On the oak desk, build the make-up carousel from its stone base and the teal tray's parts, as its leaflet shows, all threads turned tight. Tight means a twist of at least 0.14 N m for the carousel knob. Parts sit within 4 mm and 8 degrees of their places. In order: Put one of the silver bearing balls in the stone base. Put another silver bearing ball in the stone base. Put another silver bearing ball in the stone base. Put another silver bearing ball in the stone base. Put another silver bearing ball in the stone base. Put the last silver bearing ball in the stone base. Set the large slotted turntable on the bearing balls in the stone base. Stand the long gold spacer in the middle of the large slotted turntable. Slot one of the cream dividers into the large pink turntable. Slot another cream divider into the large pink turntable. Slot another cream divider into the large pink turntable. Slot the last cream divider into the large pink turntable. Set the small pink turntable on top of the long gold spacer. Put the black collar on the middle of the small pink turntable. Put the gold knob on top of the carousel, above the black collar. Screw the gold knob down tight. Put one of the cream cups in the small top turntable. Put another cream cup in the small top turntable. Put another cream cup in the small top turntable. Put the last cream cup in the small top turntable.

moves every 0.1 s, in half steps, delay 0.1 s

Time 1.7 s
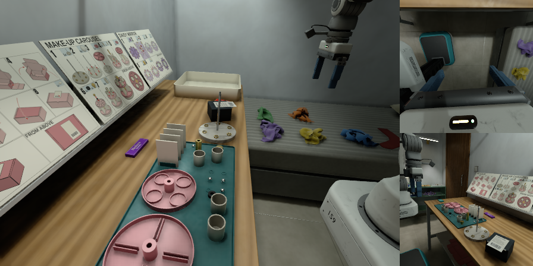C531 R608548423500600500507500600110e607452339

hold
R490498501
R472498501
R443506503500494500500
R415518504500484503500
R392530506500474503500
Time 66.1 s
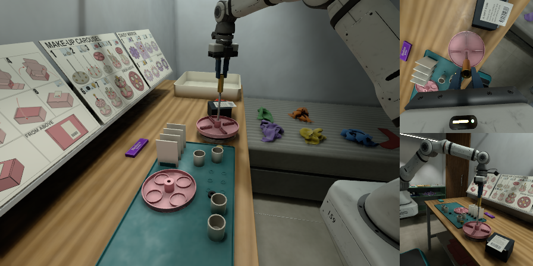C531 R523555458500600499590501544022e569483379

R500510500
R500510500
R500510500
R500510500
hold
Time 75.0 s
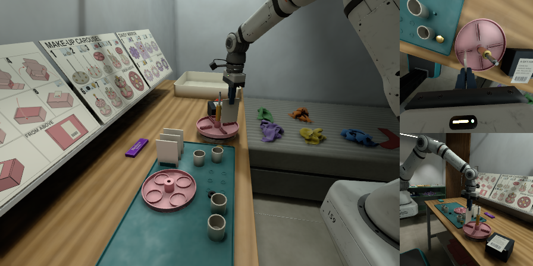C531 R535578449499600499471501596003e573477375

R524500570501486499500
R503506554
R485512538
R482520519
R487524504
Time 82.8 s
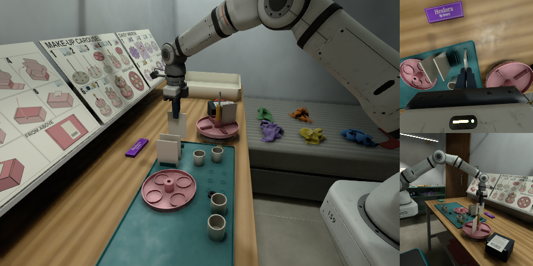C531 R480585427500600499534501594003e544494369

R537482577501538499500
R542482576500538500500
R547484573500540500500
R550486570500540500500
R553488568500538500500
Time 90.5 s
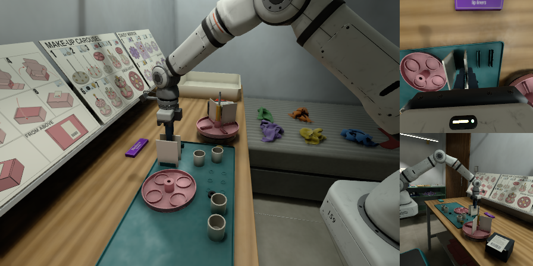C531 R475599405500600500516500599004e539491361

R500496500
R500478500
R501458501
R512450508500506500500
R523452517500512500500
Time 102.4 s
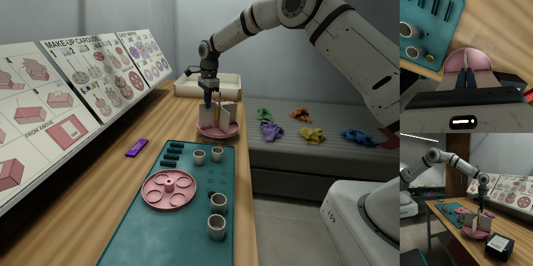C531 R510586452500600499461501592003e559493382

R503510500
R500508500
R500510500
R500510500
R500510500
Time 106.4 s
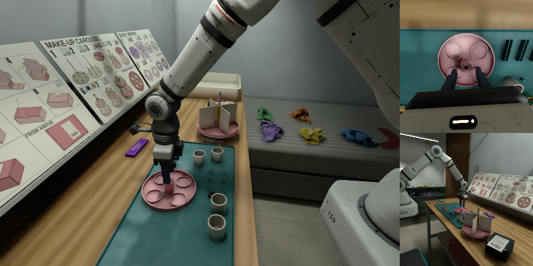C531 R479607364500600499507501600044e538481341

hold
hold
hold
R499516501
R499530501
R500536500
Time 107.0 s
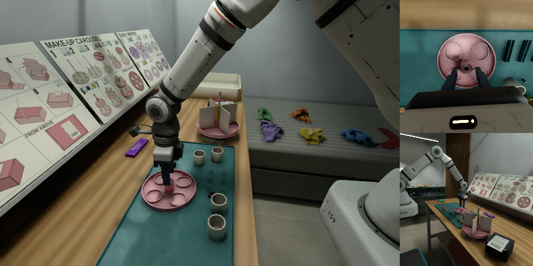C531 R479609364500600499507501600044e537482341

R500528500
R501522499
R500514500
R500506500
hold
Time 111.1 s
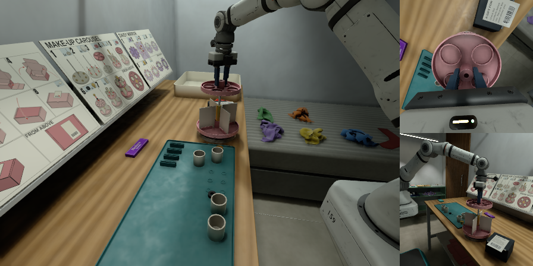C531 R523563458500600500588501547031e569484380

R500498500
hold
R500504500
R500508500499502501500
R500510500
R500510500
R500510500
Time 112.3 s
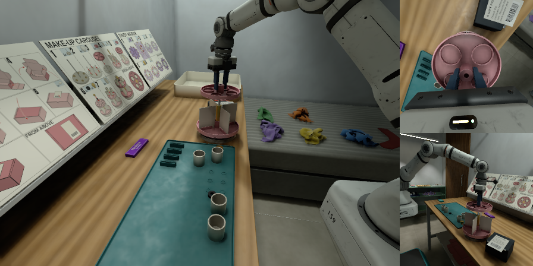C531 R523567458499600499589501546031e568486381

R501504499
hold
R500498500
hold
R500502500
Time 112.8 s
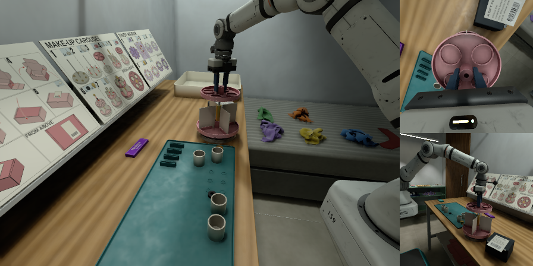C531 R523568458499600499589501546031e568486381

R500514500
R500526500
R500534500
R501536499
R501530499
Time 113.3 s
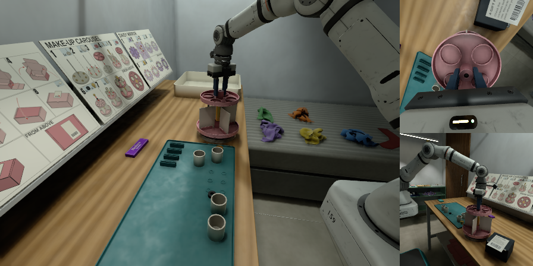C531 R523574458499600499589501546031e567487382

R500524500
R500516500
R500512500
hold
hold
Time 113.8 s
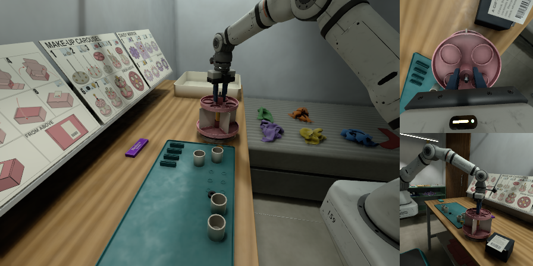C531 R523580458499600499589501546031e567489384

hold
hold
R500500500500500500510
hold
hold
hold
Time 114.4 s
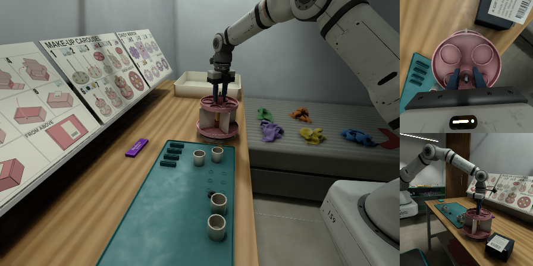C531 R523580458499600499589501546031e567489384

hold
hold
R501488499
R501468499
R499456493
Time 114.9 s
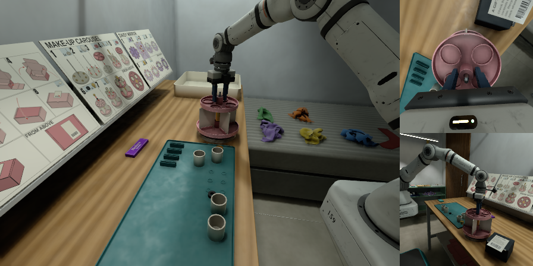C531 R523579458499600499589501546041e567489383

R498458480
R494470457500498500500
R492486429
R489500407500496500496
R488512397500496500500
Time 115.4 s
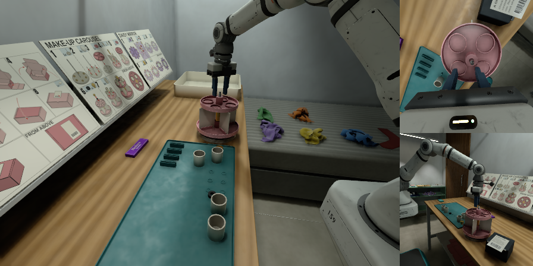C531 R522571449499600499588501547041e568481376

R488520395500496500500
R489524396499496499500
R488528397499496499500
R486532399500496500500
R486534399500494500500
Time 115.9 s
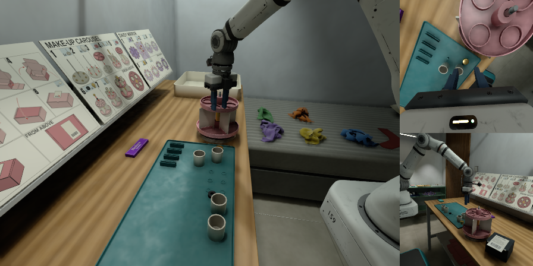C531 R520576425500600500587500550037e569469361

R489534399
R491536400497496500500
R489538402499496501500
R488542403500496500500
R488544403500496500500
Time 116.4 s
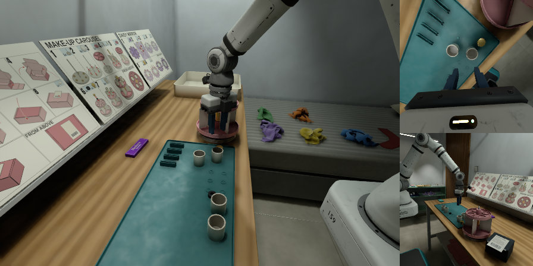C531 R516586395500600500584500554037e567465350

R489548405497494500500
R490552409
R490558415500496500500
R490562420500496500500
R493562433
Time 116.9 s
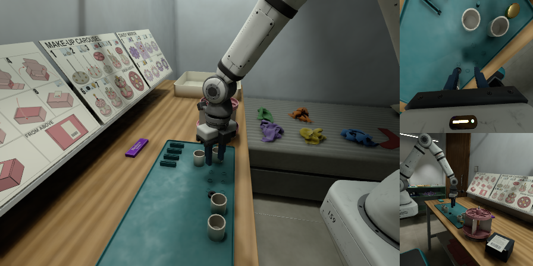C531 R514600371501600500582500557037e559466343

R495558453499498501500
R497548470
R498536486
R499522496
R500510500
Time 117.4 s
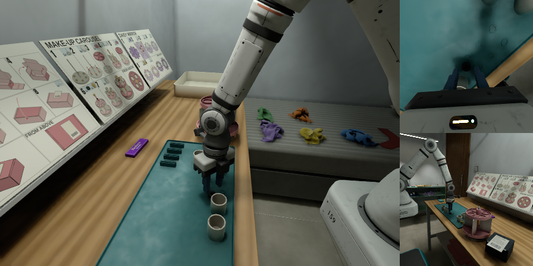C531 R513614359501600500581500558037e549472342

hold
hold
hold
R500510500
R500520500
R500522500
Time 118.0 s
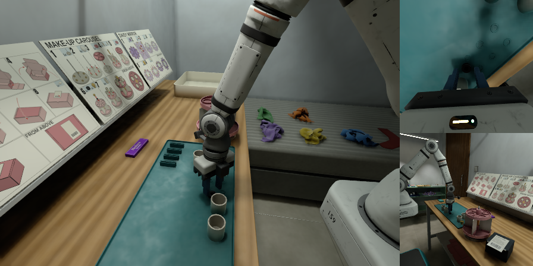C531 R513616359500600499581500558037e547473343

R500518500
R500514500
R500510500
hold
hold
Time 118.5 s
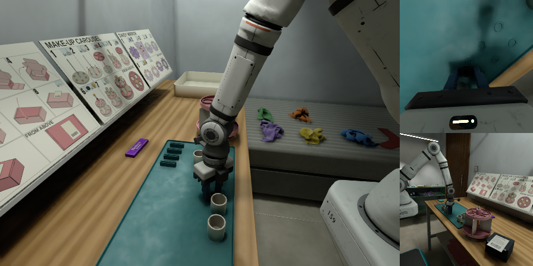C531 R512621359500600499581500558037e544476344

R500500500500500500463
hold
hold
hold
hold
hold
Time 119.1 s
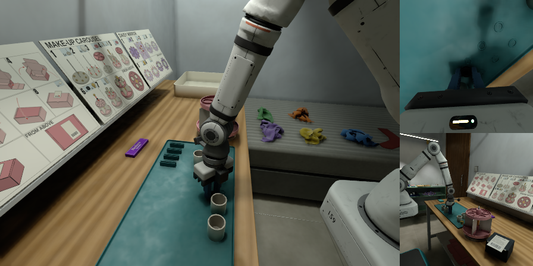C531 R512621359500600499581500558025e544477344

R500496500
R501478501
R503456506
R503434521
R505420541
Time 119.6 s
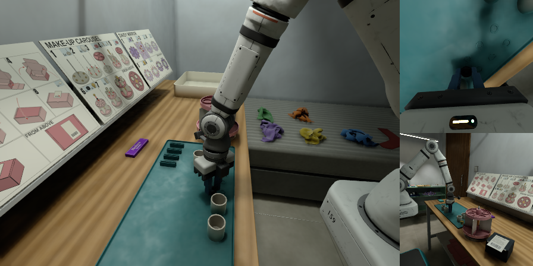C531 R513614360500600499581500558024e548473343

R507418561
R509424573
R509432581
R510436585
R513442588
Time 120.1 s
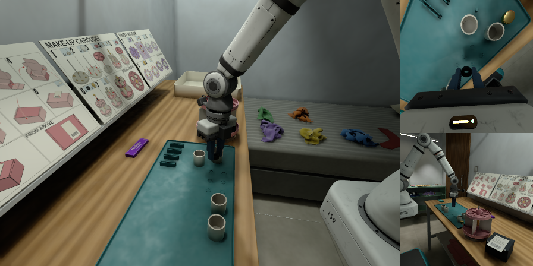C531 R514596375500600499581501558024e562465344

R511446590
R511450593
R511450595
R511454595
R511456595
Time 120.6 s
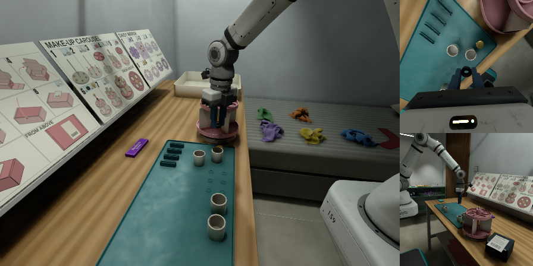C531 R517580402500600499581501559024e569464351

R511458598
R511460598
R511462598
R512464600
R512468600
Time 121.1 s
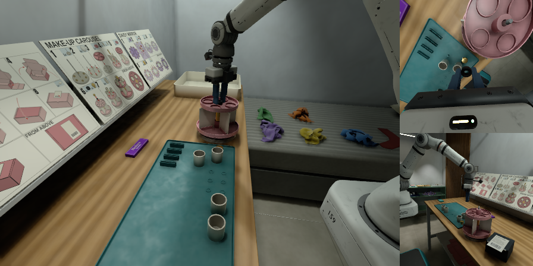C531 R520569428500600499581501559024e570469362

R512472600
R510480591
R510488580
R508500566
R506510551
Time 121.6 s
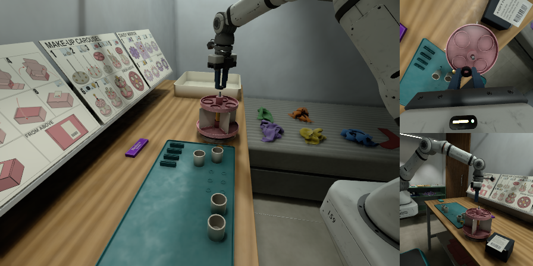C531 R523563452500600499581501559024e569480376

R503518530
R501520513
hold
R500504500
hold
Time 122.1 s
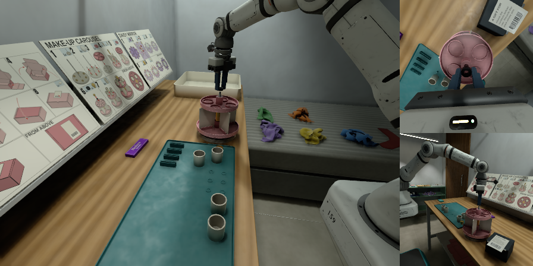C531 R523567458500600499581501559024e568486381

hold
R500502500
R500506500
R500508500
R500510500
R500510500
R500510500
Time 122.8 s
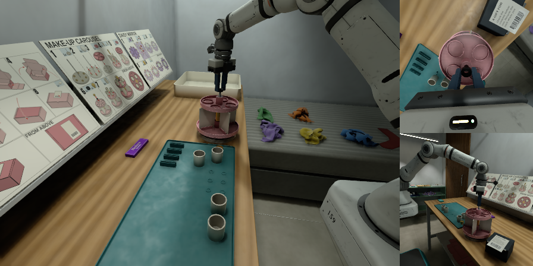C531 R523569458500600499581501559024e568486381

R500508500
R500508500
R500510500
R500510500
R500510500
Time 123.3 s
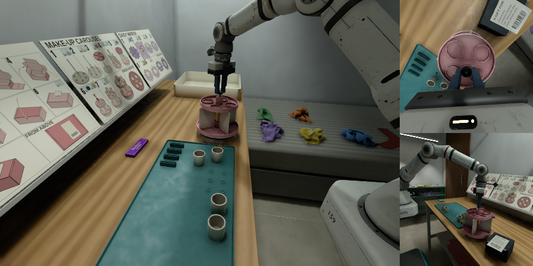C531 R523571458500600499581501559024e567487382

R501510499
R500510500
R500508500
R500506500
hold
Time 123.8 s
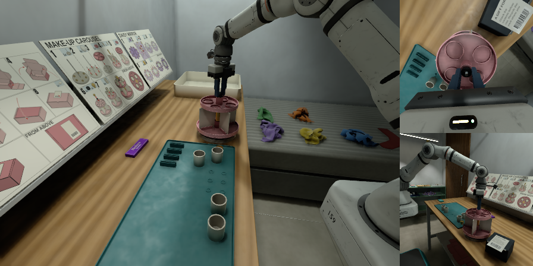C531 R523574458500600499581501559024e567488382

hold
hold
R500500500500500500511
hold
hold
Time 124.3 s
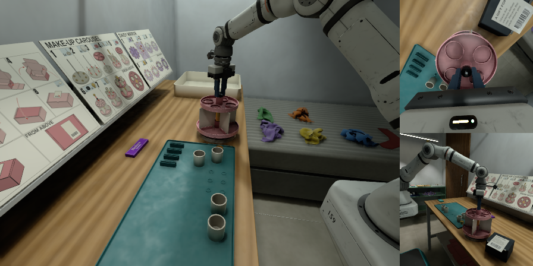C531 R523574458500600499581501559024e567488382

hold
R500496500
R501486499
R504474496
R514476479
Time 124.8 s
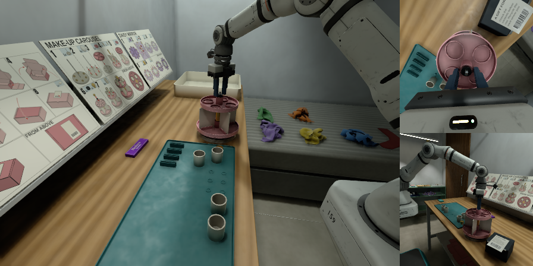C531 R523573458500600499581501559035e567487382

R523486460500502500509
R529496436500506500500
R529508416500508500500
R517524406500508500500
R503536405499508499500
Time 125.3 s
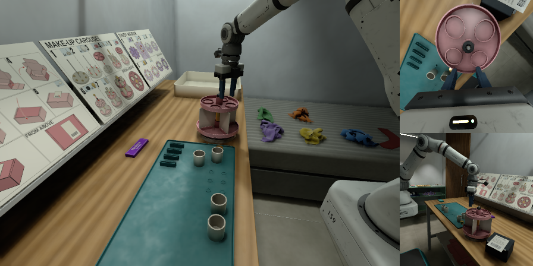C531 R530572443500600500584501555044e572476373

R489550413499508499500
R481562423500508500500
R476574435500508500500
R474582448499508501500
R478588464499508501500
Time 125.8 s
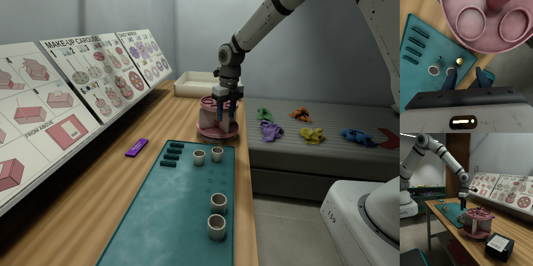C531 R526588422500600500587500549044e570471364

R483586475500508500500
R488576484500506500500
R493564493500504500500
R497546497
R499530499
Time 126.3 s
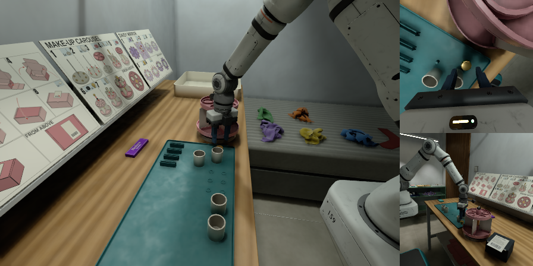C531 R522607417500600499590500544044e561479370

R500514500
hold
hold
hold
R500512500
R500524500
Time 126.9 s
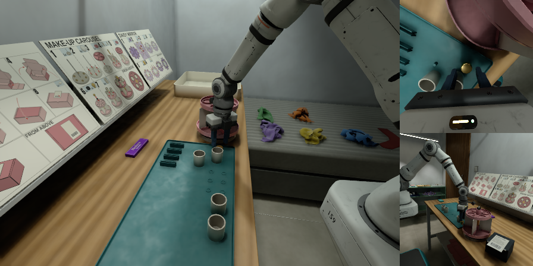C531 R522611417500600499590500544044e560481371

R500528500
R500522500
R500516500
R500512500
hold
